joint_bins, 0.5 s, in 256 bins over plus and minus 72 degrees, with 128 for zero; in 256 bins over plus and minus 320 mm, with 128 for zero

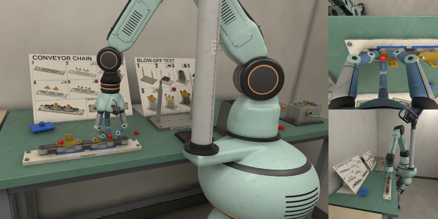R joints -62 28 118 -11 31 11, 190 385 56, 0 1 -100, 49 87 0, 24, tips 0 -20 147, 17 10 147, -18 10 146. Torso joints 290. Base. Camera -544 528 394, 87 -40 -31, -39 -92 7

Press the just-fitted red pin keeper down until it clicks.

128 128 128 128 128 128 18 128 130 128 125 126 128 128 128 128 128 128 128 128
